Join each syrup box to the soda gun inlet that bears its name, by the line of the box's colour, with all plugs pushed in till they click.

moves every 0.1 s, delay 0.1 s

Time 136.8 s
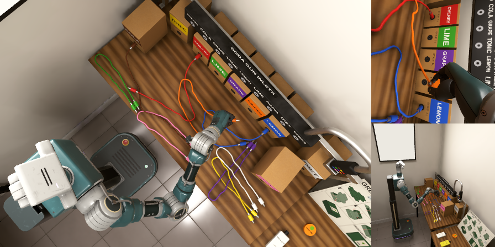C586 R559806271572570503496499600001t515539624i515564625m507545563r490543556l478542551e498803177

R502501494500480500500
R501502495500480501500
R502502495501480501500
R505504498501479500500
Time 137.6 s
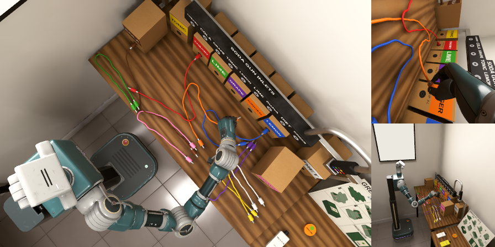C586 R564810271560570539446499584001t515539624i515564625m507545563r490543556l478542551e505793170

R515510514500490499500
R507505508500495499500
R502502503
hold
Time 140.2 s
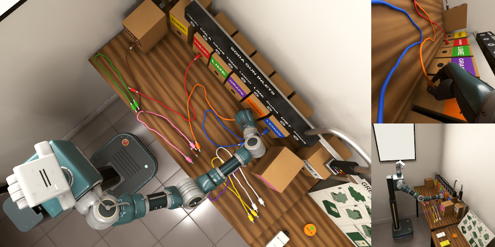C586 R581824280545580541433500574000t518539624i515564624m507545563r490543556l478542551e513784198

hold
hold
hold
hold
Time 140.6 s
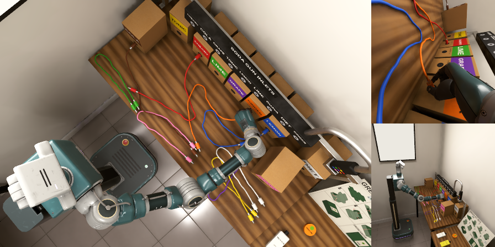C586 R581824280545580541433500574000t519540624i516565625m507545563r490543556l478542551e513784198

R501500500501500499500
R499501498501499499500
hold
hold
R501500501
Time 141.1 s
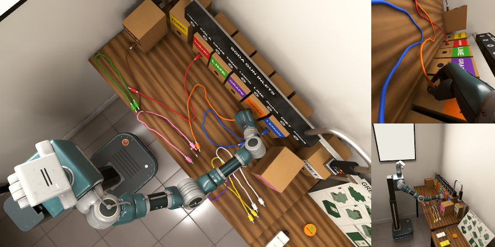C586 R581824280544579542432499573000t518540624i516565625m507545563r490543556l478542551e513784197

R502500503t500531484i506467484
R503499504
R503498504
R504498504
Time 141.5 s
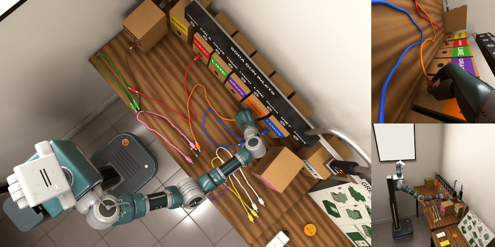C586 R581824280544579542431499573000t518540624i515565624m507545563r490543556l478542551e513784198

hold
R504499503
Rt498531484
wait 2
R501500501t498517493i503482494
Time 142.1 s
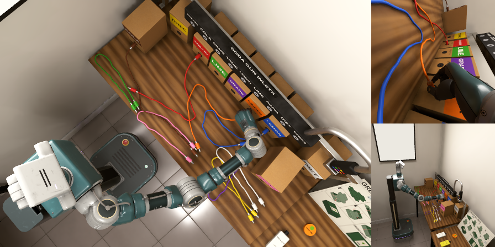C586 R581824280544579542431499573000t518540624i515565624m507545563r490543556l478542551e513783199

R498501499t501500500i500499500
R497501498t500499500i500501500
R496501498t500499500i500501500
R491501496t500499500i500502500
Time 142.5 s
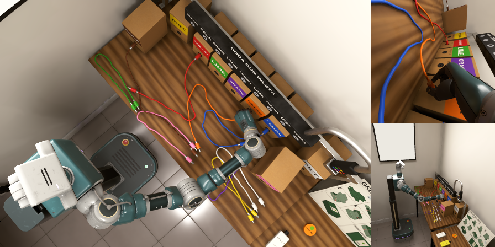C586 R581824280545579542432499573004t518537624i515567625m507545563r490543556l478542551e513784198

R487501494t500498500i500502500
R488500495i500502500
Rt501499499i501500500
Rt499496500i500499500m500499503r500499502l500499502
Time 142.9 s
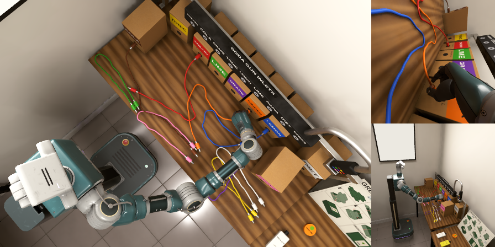C586 R578825278545579542432500573007t517535624i515569625m507545563r490543556l478542551e512787193

Rt499493500i500498500m500498507r500497504
R498499500t498494500i500498500m500498507r500498506l501498505
Rt498496500m500500506r500499503l500499504
Rm500500505r500500502l500500503
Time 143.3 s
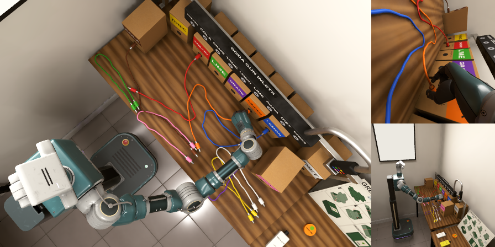C586 R578825279545579542432500573011t516529624i515567625m507543569r490540561l478540555e512787193

Rm500501503r500500502l500500502
Rm500500502
Rm499500502r500500502l501500502
Rr500500502
Rt500505500i500497500r500500503l501499502
R497498500r500500502
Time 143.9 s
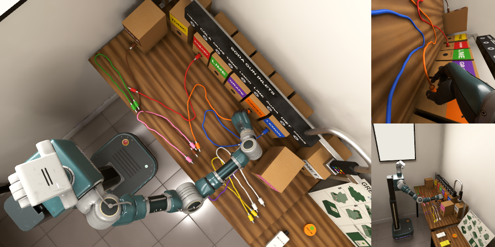C586 R578825278545579542432500573012t515528624i515567625m506543574r490540565l479540559e511787193

hold
Rt500504500i500497500
Rt500504500
Ri500497500
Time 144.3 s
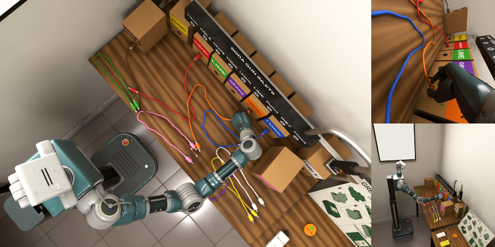C586 R577824278545579542432500573004t515534624i516563625m506543574r490540566l479539560e511788192

R501499502t500503500i500497500
R505497505i500497500
R508496507t499499500i500496500
R510496507t498506498i501494498m500500499
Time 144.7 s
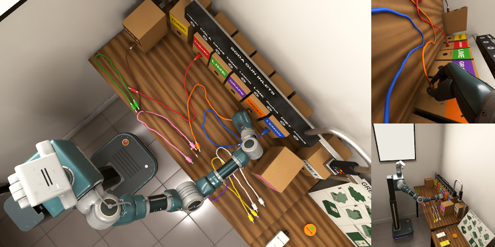C586 R578824279544579542432499573000t518537624i516561625m506543574r490540566l479539560e512787194

R511496508t496506498m500500498r500500498l500500498
R511495509t497507498
R508496508t497506498m500500498r500500498
R506497508
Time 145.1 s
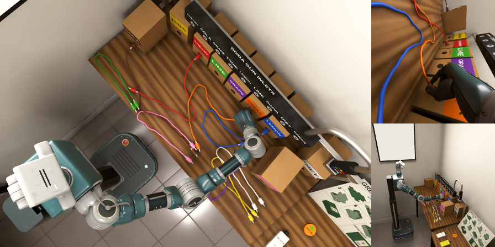C586 R581823280544580542432499573001t524538624i516563625m506543573r490540564l479539558e513784198

R504499507t490506498i501489497m500500498r500501499l500501499
R503500505t492510497i501488497r500501498l500501498
Rt499512496m500500498
Rt501514496i501490497
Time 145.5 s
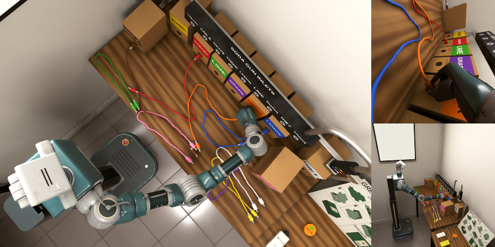C586 R583823282544579542432499573001t516536624i516561625m506543571r490541563l479540557e514782201

R499500500t502515495i502488496
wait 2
Rt501511496i501491497m500500499r500500499
Rt500504499i500497499
Rt500499500i500501500m500500501r500500501
Rt500499500i500501500m500500501r500500501
Rt500498500i500502500
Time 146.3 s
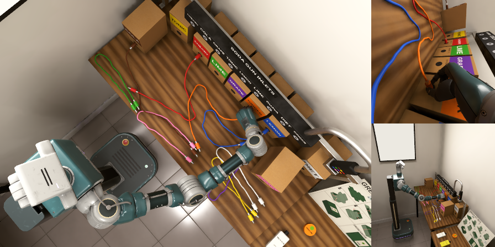C586 R583823282545579542432499573003t517535624i516562625m506544570r490541562l479540556e514783200

Rt500498500i500502500
Rt500493500i500505500l500500501
Rt499491500i499507500m500500502r500500502l500500502
Rt499493500i499505500l500499502
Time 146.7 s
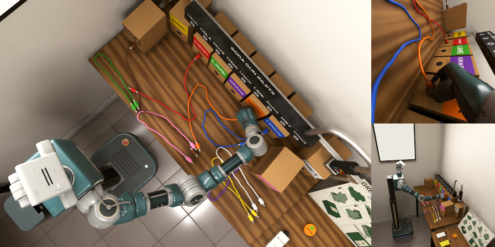C586 R583823282545579542432500573012t516529624i516568625m506544571r490541563l478540557e514783200

Ri500501500m500500502r500500502l500499502
Rt499499500i500499500m500500502r500500502
Rm500500502
R497497500l501500501
R494489498
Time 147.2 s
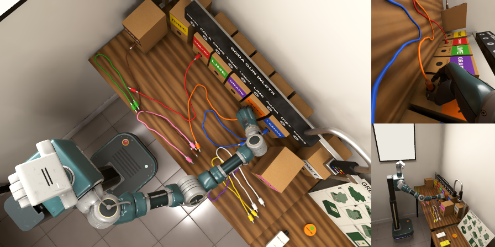C586 R583823282545579542432500573016t515525624i515569625m506543574r491541566l478539559e514783200

R489481496
R479476492
R469478490e497508468
R469483491
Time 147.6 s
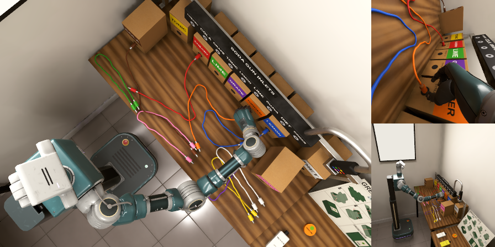C586 R577816280545579542432500573016t515525624i515569625m506543574r491541566l479539560e513784195

R476489494
R487495497
hold
hold
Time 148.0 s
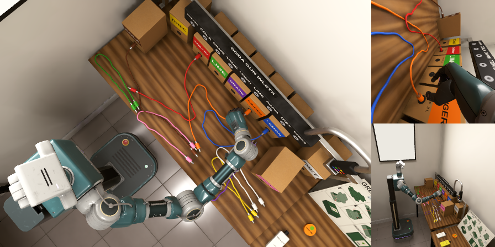C586 R570812278545579542432500573016t515525624i515569625m506543574r491541566l479539560e512787185

hold
hold
R498499500
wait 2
R489498491500503500500
R479498480500506500500
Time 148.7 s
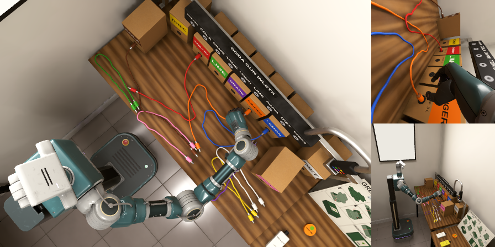C586 R569812278545579542432499573016t515525624i515569625m506543574r491541566l479539560e511787183

R472497465500512499500
R473498456501517499500
R483500453501520499500
R495502455501521499500
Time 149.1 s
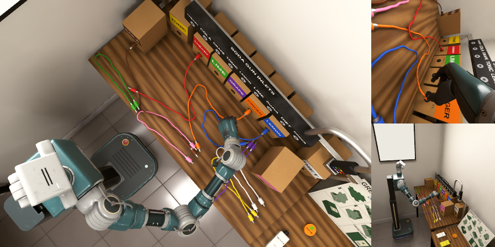C586 R560811263553578534447500585016t515525624i515569625m506543574r491541566l479539560e504789160

R505502458500521499500
R509503459500521499500
R510503459500521499500
R510503458500521498500e483494471
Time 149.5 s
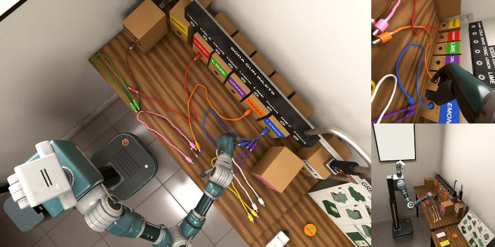C586 R562812245562577517473500596016t515525624i515569625m506543574r491541566l479539560e498785145

R510503458500521498500e482498476
R510503458500521498500e481502480
R511503459500522498500
R511503459499522498500
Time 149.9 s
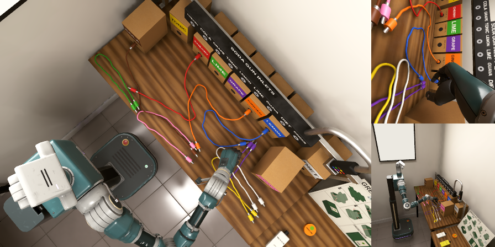C586 R566813230566575501498500600016t515525624i515569625m506543574r491541566l479539560e492784138

R511503459499522499500
R511503458499521499500
R511504458499521498500
R511504459499521498500
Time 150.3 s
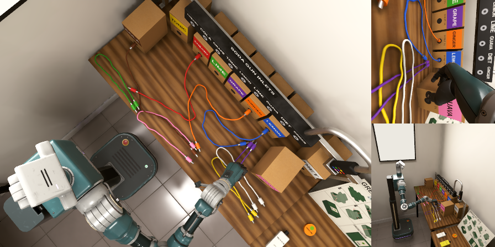C586 R572814210564574479531500595016t515525624i515569625m506543574r491541566l479539560e483789134

R511503459499522498500
R512503459498522499500e489515506
R512503459498521499500e491514507
R512503459498521499500
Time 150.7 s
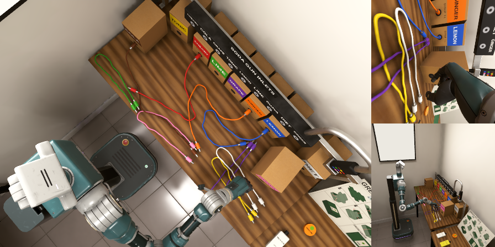C586 R576816194558572462555500584016t515525624i515569625m506543574r491541566l479539560e479794135

R512503459498521499500
R512504459498521499500
R512510460499520499500
R511516464499519499500
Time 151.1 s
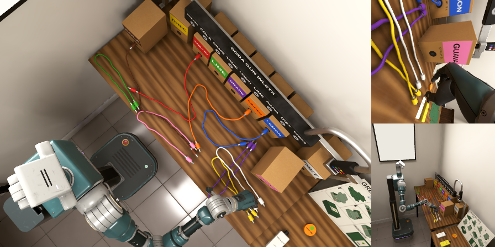C586 R581817177545571446577500564016t515525624i515569625m506543574r491541566l479539560e478798138

R507521476499513499500
R502521490
R499514498499501499500
hold
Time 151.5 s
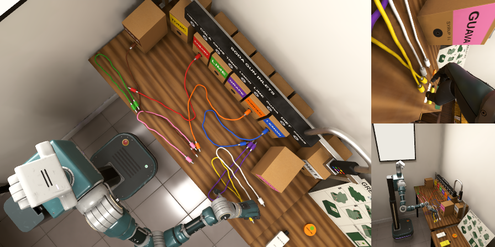C586 R584825166535570438587500549016t515525624i515569625m506543574r491541566l479539560e477801142

R499500500
hold
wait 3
R492506500498500499500
R487513500497500498500
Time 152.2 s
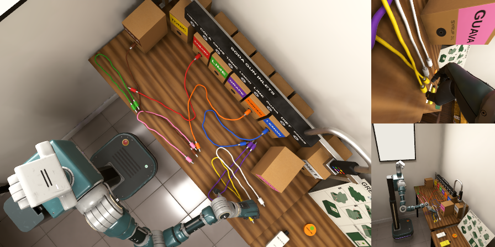C586 R584827166535569437587500549016t515525624i515569625m506543574r491541566l479539560e477802142

R489519500
R498517499
R506514497
R510512494
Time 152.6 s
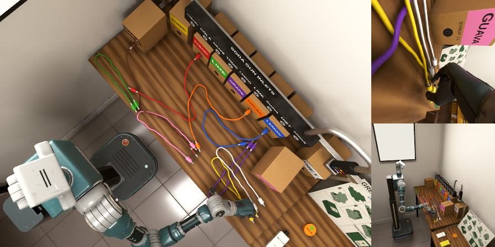C586 R581831165537566435587499549014t515525624i515566625m506543574r491541566l479539560e473804142

R512510491i500505502
R511501490i500502501
R506501490
R505502490i500502500
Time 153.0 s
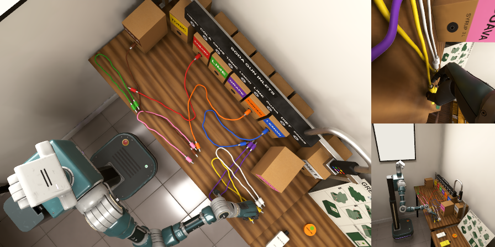C586 R586834162537567435587499549015t514525624i515567626m506544574r491541566l479539560e475804143

R503503492
hold
Rt502501500
hold
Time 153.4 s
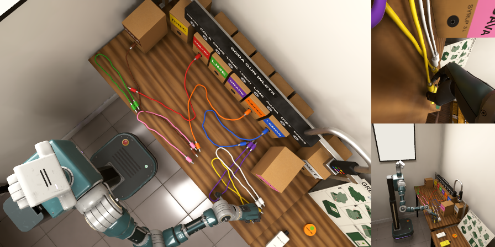C586 R587834160537567436587499549016t514525624i515569625m506544574r491541566l479539560e476803142

hold
R499502498
Rt503500500
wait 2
Rt502502500i500497500
Rt501504500i500495500
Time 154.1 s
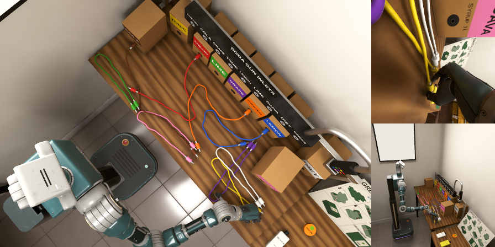C586 R587834159537567435587499549015t514526624i515569626m506544574r491541566l479539560e476803142

Ri500494500
Rt501505500i501493500
Rt501505500i501493499
Ri501492499
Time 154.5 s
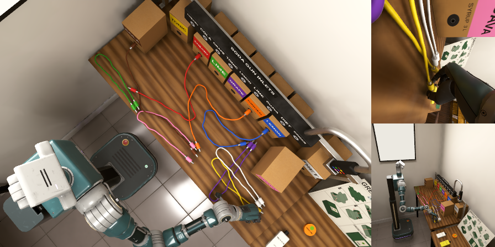C586 R588834159537567435587499549010t514529624i515566626m506543574r491541566l479539560e476803142

Rt501504500i501492499
Rt501504500
Rt501501500i501496499
Rt502514495i503484494m500500499r500500499l500500499
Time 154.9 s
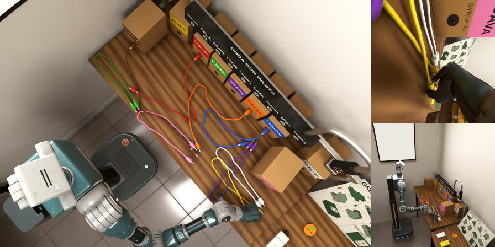C586 R588834159537567435587499549006t514532625i515562626m506543574r491541566l479539560e476803142

Rt503527489i505471487m500500497r499500497l500500497
Rt505535483i507464481
R497503500m500500497r500500497l501500497
Rt504525487i505474485m500500497r500500497l501501497
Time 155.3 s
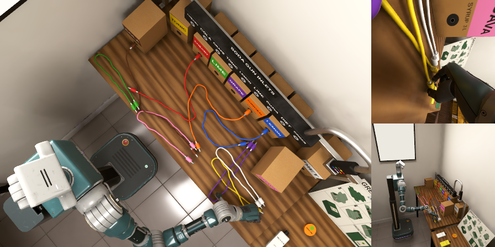C586 R588834159537567435587499549000t515541622i518552623m506544572r490541563l479539557e476803142

R497500500i505476486m500500497
R496490501500499501500t507522488i505475485m500500497r500500497l500500498
R495475502500497501500t508523488m500500497l500500498
R491456505500493500500t508521490i505477487m500500497r500501497l500500498
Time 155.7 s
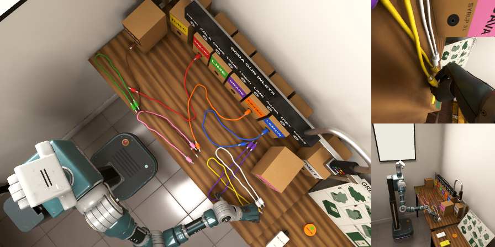C586 R587833159536567436587500549000t511545620i517550623m506544568r490541560l479540554e475802141

R485446508500489500500t507514495i503484493m500500497l500501498
R480443510501485500500t505506499i501491497m500500497r500501497l500501498
R479443511501483501500t506511496i503486494
R479443512501483501500t506517493i504482491m500501498r500501499l500501499
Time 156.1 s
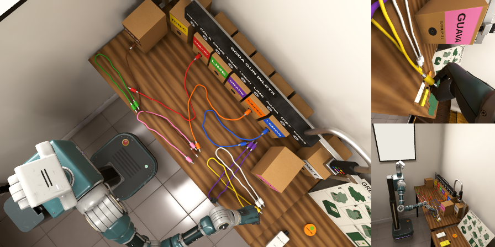C586 R583814163545567441579500561000t512543622i517551624m506544564r490541557l479541552e474794132

R479443513501483501500t506521491i504479489
R479444512501483501500t507523489i505477487r499502499l500501500
R480443511500483500500t504498503i499502502m500499512r500498510l501498509
R480443511500483500500t505498503
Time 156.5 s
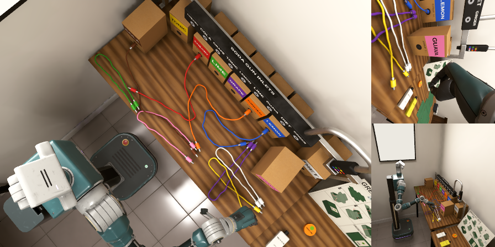C586 R575792168557569455562500578000t510544621i518549623m506545563r490543556l478542551e473785124

R480443511500483500500t505500502i500501501
R480444509500484500500t505510497i502490496m500500501r500500502l500500501
R482448507500485500500t505524490i504476489m500500497r500500497l500500498
R489467504t504519492i503481492l501500497
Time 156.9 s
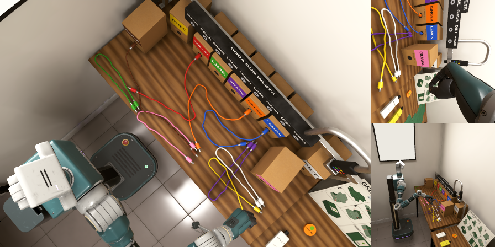C586 R567766173567568471540500592000t512542624i517551625m506544574r490540566l479539559e477777122

R496488502t504509497i501491497m500500497r500500497
Rt504502499i500499499m500500497r500500497l501500498
R500500500500500500500t504501499m500500497r500500497l500500498
Rm500500497l500500498
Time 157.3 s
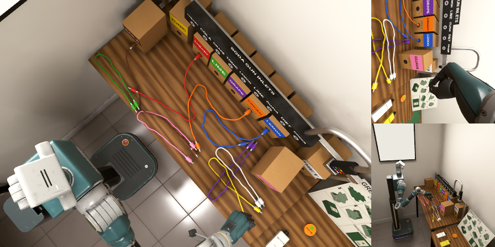C586 R565761174568569474535500594000t512542624i517550625m506544570r490540562l480539556e479776122

Ri501498500r499501499l500501499
hold
R501508500500504500500t502499500i500502501m500500501r500501501l500500501
R504518498500509500500t502490501i499511501m500500504r500500502l500499502
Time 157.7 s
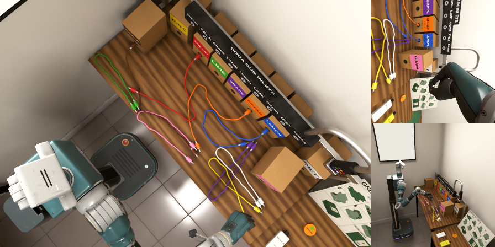C586 R565761174568569474535500594000t513541623i518551626m506544567r490541560l479540554e479776122

R508531497500514500500t502484500i498517500m500500506l501498503
R512538496500518500500t501485500i498516499m500500506r500500502l500499503
R513543496500520500500t500491500i498510498r500500502
R513543496500520500500t500497500r500500502
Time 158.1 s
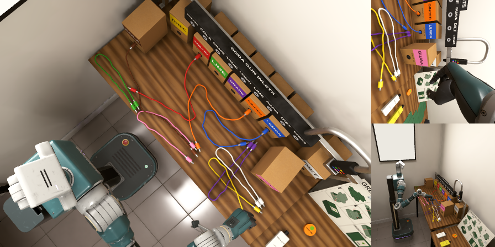C586 R569772172562569463551500586012t515527624i517565626m506543573r490540562l479539557e477779122

R513543496500520500500r500500502l500500502
R514543495500520500500r500500502
R514543495500520500500r500500502
R514544495500520500500e513501509
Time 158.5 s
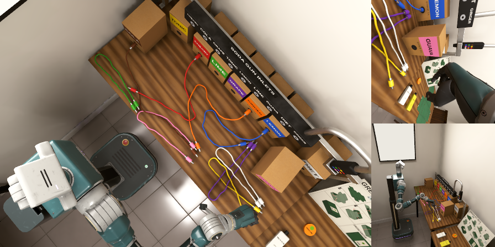C586 R575792169547569446575500566017t515524624i515569626m506544575r490540565l478539560e479781125

R513545495500520500500t500501501
R511547495500520500500
R509549497500519500500
R506550499500518500500
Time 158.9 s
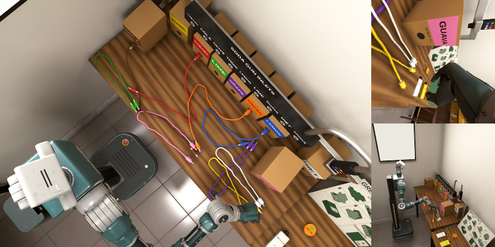C586 R580811166530569435591500542016t515525625i515569626m506544575r490540566l478539560e485784132

R503541501500513500500
R500529501500509500500
R499514500
hold
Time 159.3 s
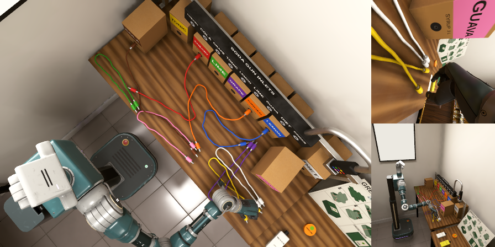C586 R581825166519569431596500527016t515525625i515569626m506544575r490540566l478539560e486791138

R499500500
hold
hold
hold
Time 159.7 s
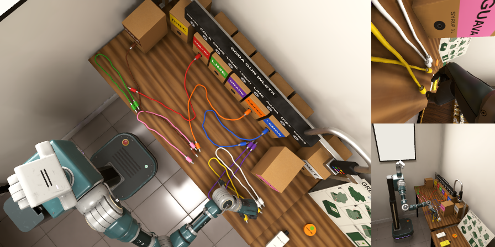C586 R581827166518569430597500526016t515525625i515569626m506544575r490540566l478539560e486792139

R498499500
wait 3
R497506492499497499500
R496514484498495499500
R496519484498495499500
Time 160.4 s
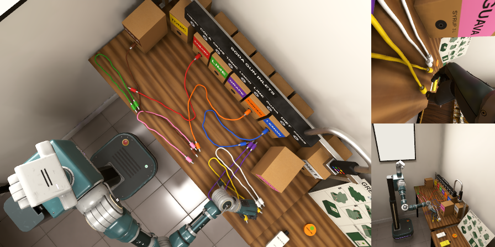C586 R580829163521568430596500529016t515525625i515569626m506544575r490540566l478539560e484791136

R497517490499497499500
R498512497500498500500
hold
R499502500
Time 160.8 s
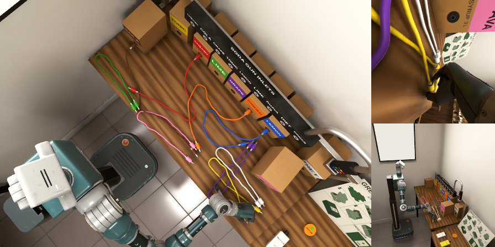C586 R580834161524568430595500533016t514525625i515569625m506544575r490540566l478539560e481792135

hold
Rt501500499
Rt502500499
R498502500
hold
Ri500498500
Rt501507499i501491498m500500498r500500498l501501498
Rt502515497i503484496m500500497r500500497l501500497
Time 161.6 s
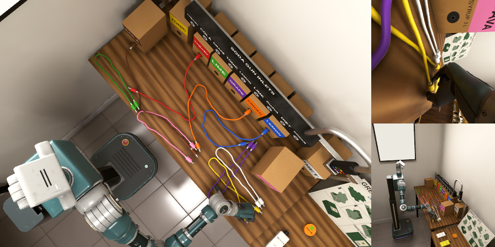C586 R580834161524568431594500533016t514525624i515568625m507543574r490540566l478539560e481792135

Rt503525492i504475491m500500497l501500497
R498502500t504529488i506471487m500500497r500500497l501500497
Rt504527488i506471486m500500497r500500497
Rt504527488i506470485m500500497l500500498
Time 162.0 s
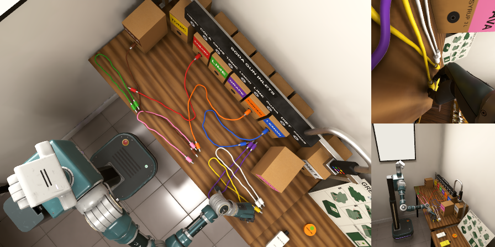C586 R580834161524568431594500533003t515534622i516561624m507544570r490540562l479539556e481792135

R497495500t503528488m500500497r500500497l500500498
R496482501500498500500i506469485m500500497l500500498
R495464502500494500500t503525489i505473487m500500497r500501497l500501498
R491450505500488500500t502519493i503480492m500500497r500501497l500501498
